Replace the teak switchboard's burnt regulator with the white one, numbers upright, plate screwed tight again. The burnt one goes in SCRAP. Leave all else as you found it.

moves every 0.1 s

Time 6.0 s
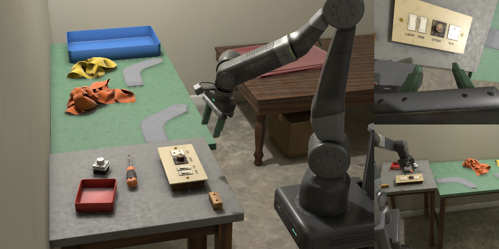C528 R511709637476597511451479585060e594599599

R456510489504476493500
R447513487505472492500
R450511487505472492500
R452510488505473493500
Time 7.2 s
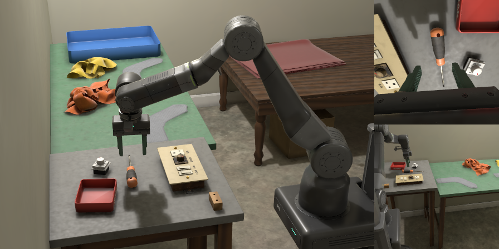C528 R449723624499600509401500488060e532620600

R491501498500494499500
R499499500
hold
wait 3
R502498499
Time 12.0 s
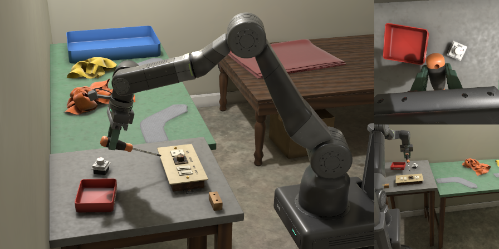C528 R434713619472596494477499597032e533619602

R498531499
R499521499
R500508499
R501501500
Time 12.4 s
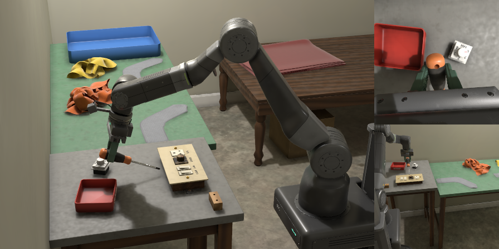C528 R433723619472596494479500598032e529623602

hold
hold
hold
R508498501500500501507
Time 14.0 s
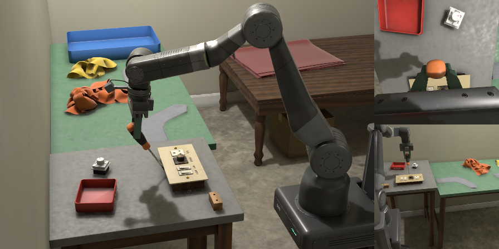C528 R455704624490599498479500598032e544613602

R527485506502500493500
R527489506501500493500
R525491506501500494500
R522494505501500496500
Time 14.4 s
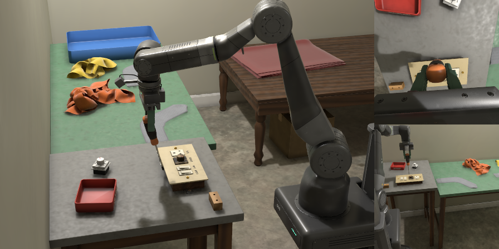C528 R466700626498600500479500598032e550609602

R520496504501500498500
R516498503
R512498503500500499500
R509499502
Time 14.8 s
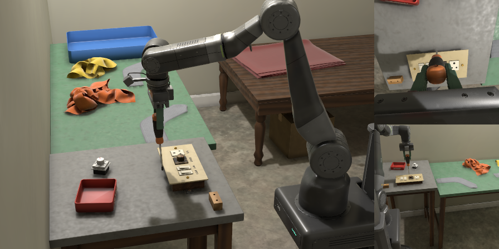C528 R472699628500600500479500598032e555607602

R507499501
hold
hold
hold
R499495499500500499490
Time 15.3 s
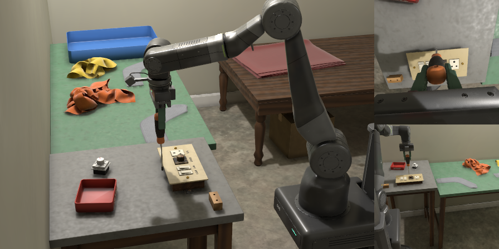C528 R473699628500600500479500598031e556607602

R498490499
R498483499
R499477499500504501500
R501477500500523501500
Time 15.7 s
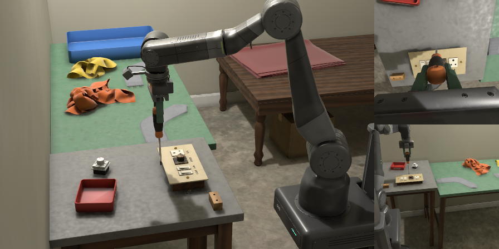C528 R472692628500600500481500598031e557606602

R502480501500544500500
R504485507500553500500
R507490514501555500500
R510494520500555500500
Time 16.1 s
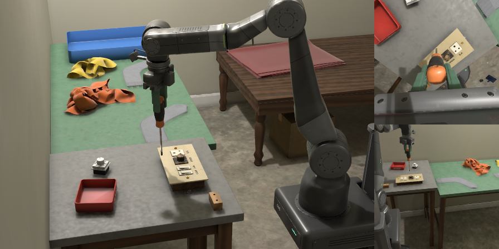C528 R474686631500600501553499585031e559606603

R511497524500555500500
R512499526500555500500
R511500526501555500500
R511499526501555500500
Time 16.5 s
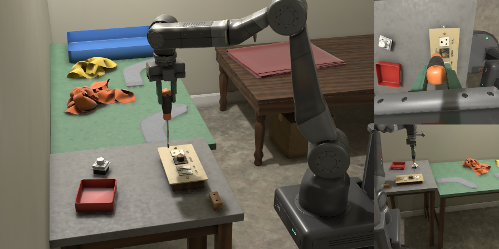C528 R478685642501600500599499516031e561605606

R511499525500555500500
R511500523500555501500
R509502519501555500500
R507505512501555500500
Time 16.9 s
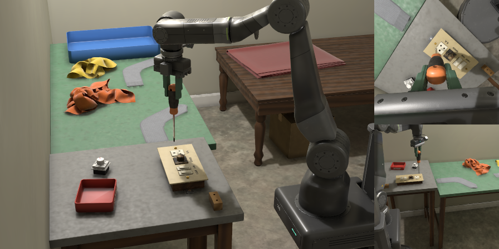C528 R483686652501600500577499436031e562605609

R504508506500555500500
R502510502500555500500
R501510500500552500500
R501505499501532500500
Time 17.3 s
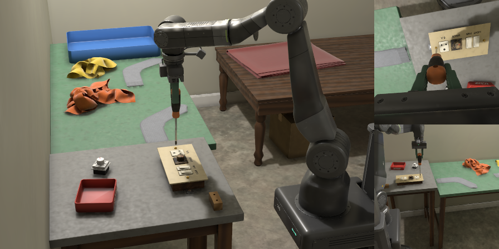C528 R484691654501600499505499400031e561606610

R501501499
R501499499500501500500
hold
hold
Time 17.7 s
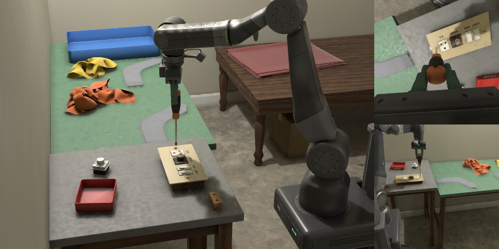C528 R484691654501600500496500400031e561606610

R501502499500501501500
R500504499
R501505499
R501505499500496500500
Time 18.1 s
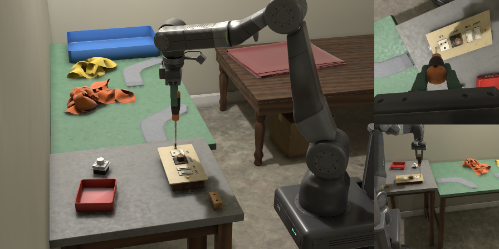C528 R484693654500600500495500400031e560606610

R501503500500475501500
R501502499500454500500
R501502499500445500500
R501501499499443500500
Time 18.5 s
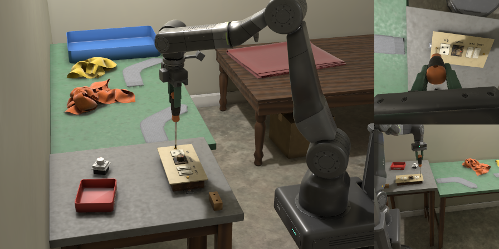C528 R484694654500600500551500414031e560606610

R501501499499442500500
R501501499499442500500
R501501499499443500500
R501501499499443500500
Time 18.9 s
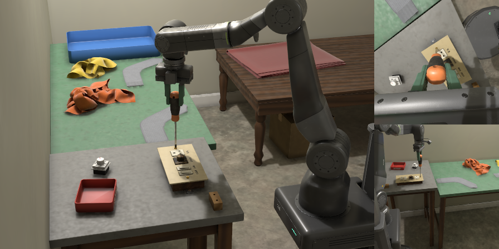C528 R484694654500600500599500484031e560606611

R501501499500443500500
R501501499500443500500
R501501499500442499500
R501501500500442499500
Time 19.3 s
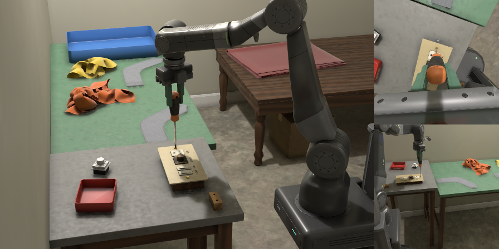C528 R484694654500600500575500566031e560606610

R501501500500443499500
R501501500500443499500
R501501499500442499500
R501501499500442500500
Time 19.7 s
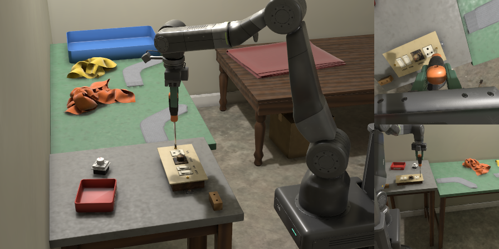C528 R484694654500600500497500600031e560606611

R501501500500443500500
R501501500500443500500
R501501499501443500500
R501501499501443500500
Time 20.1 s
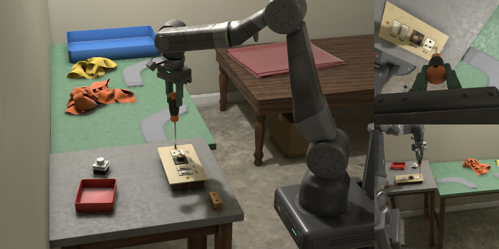C528 R484694654500600500422500562031e560606611

R500501499501442500500
R500501500500442500500
R501501500500443500500
R501501499500443500500
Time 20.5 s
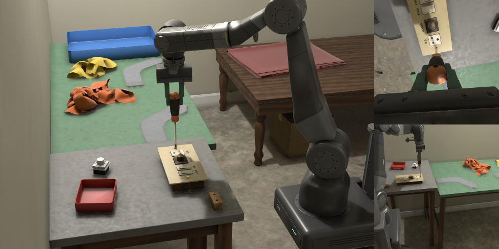C528 R484693654500600500402500480031e560606611

R501501499501442500500
R501501499500446500500
R501501499500467500500
R501501499500489500500
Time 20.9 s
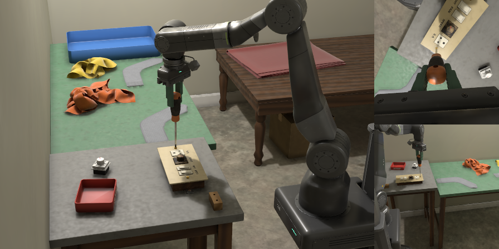C528 R484693654500600500440500420031e560606610

hold
hold
R501497500500502500500
R501494500500507500500
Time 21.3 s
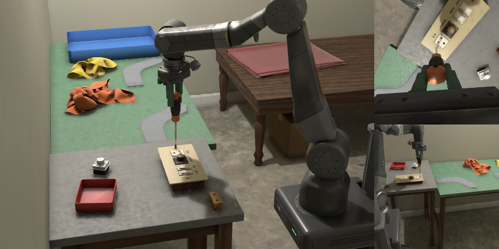C528 R484693654500600500440500420031e560606610

R500494500500526500500
R500497499500546500500
R501499499500555500500
R502499499500556500500
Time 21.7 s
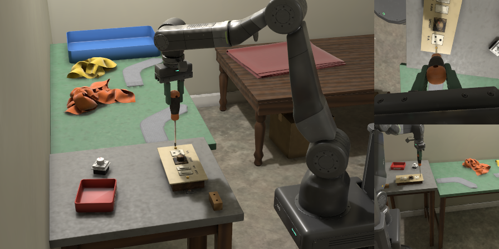C528 R483692654500600500405500467031e560606610

R502499500500556500500
R501499500500556500500
R501499500500556500500
R501499499500556500500
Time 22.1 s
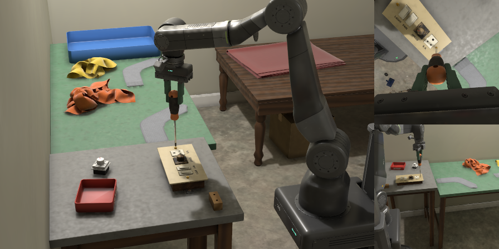C528 R484692654500600500414500550031e560606610

R501499499500556500500
R501499499500556500500
R502500500500556500500
R502500500500556500500
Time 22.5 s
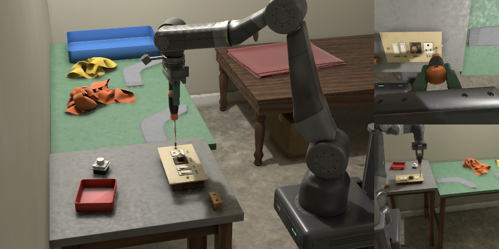C528 R484692654500600500482500598031e560606610

R501499499500557500500
R501498499500557500500
R501499499500556500500
R502499499500556500500
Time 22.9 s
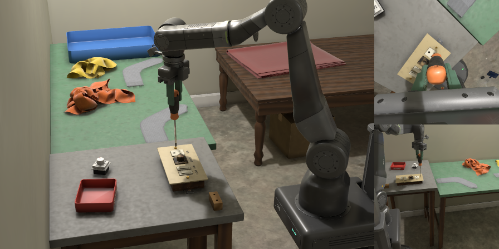C528 R484692654500600500563500577031e560606611

R502499499500556500500
R501499499500556500500
R501499499500556500500
R501499499500556500500
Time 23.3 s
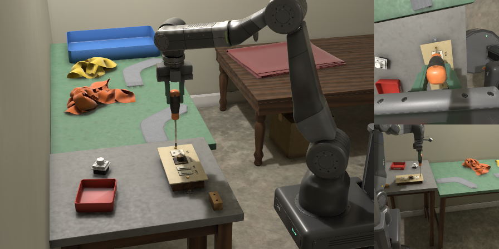C528 R484692654501600500600499502031e560606611

R501499499500556500500
R501500499500553501500
R501502499500533501500
R501504499500507500500
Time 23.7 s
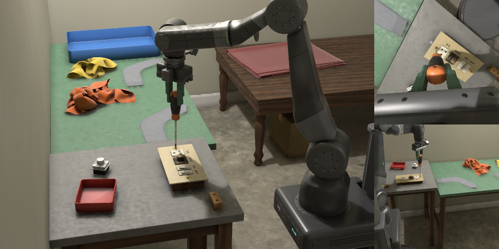C528 R484693654500600499577500436031e561606610

R500504500500477500500
R501504500501454500500
R501504500501445500500
R501504500501443500500
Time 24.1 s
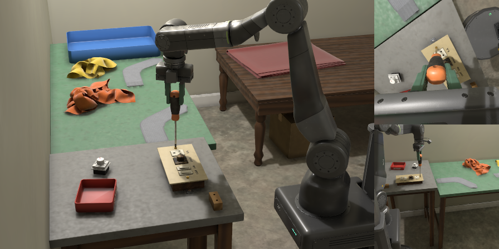C528 R484693654499600499599501487031e561606610

R500504500501442499500
R501504500501442499500
R501504501501442499500
R501504501501442500500
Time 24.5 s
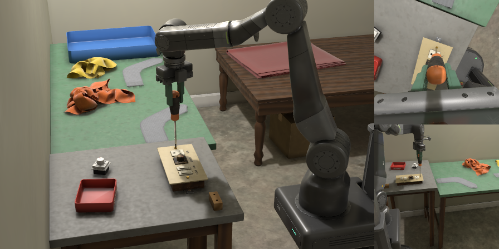C528 R484693654500600499574501567031e560606611

R500504501501442500500
R500504500501442500500
R500504500501442500500
R500504500501442500500
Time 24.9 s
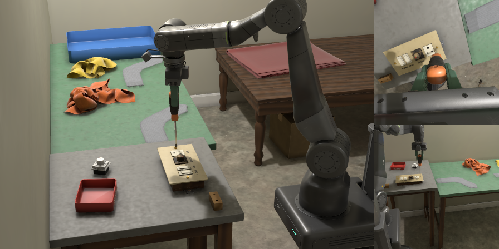C528 R484693654501600500496500600031e560606611

R500504500501442500500
R500504500500442500500
R500504499500442501500
R500504499500443501500
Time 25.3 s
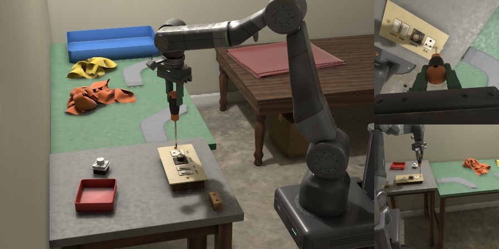C528 R484693655500600500421500561031e560606611

R499504499500442500500
R499504499500442500500
R500504499500442501500
R500504499500442501500
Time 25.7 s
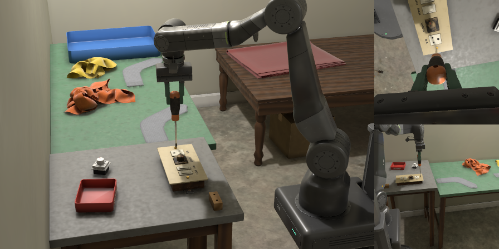C528 R484693654500600500402500479031e560606611

R500504499500442501500
R500504499500446501500
R500504499500466501500
hold
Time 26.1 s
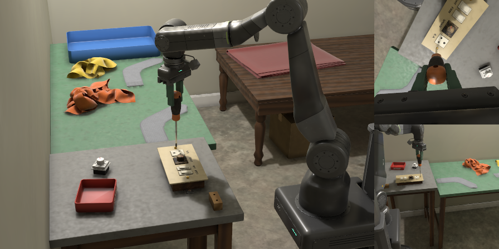C528 R484693654500600501440500420031e560606610

R499504499
hold
R499503499
R500500499500501501500
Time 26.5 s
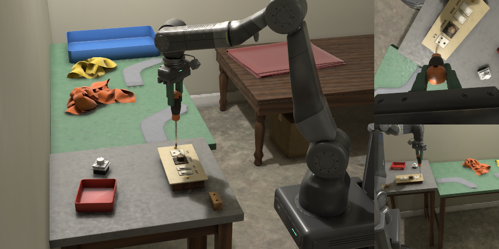C528 R484693654500600501441501420031e560606610

R500497499500506501500
R500496499500525501500
R500497499500546500500
R501498500500554500500
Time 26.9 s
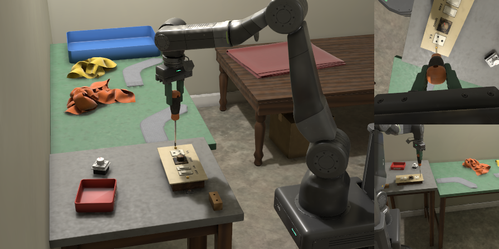C528 R483692654500600500415500448031e561606610

R501499500500556500500
R501499499500556500500
R501499499500556500500
R502499500500556500500
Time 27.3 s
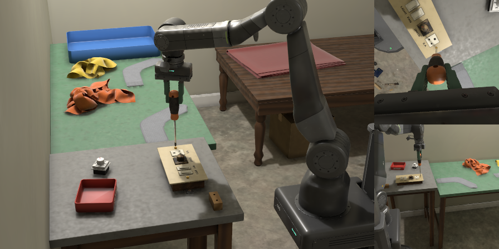C528 R483692654500600501405500531031e561606610

R502499500500556500500
R501499499500556500500
R501500499500556500500
R501500499500557500500
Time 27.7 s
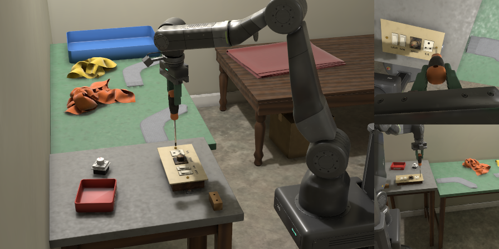C528 R484692654500600500461500592031e560606610

R502499500500557500500
R502499499500556500500
R501499499500556500500
R501499499500556500500
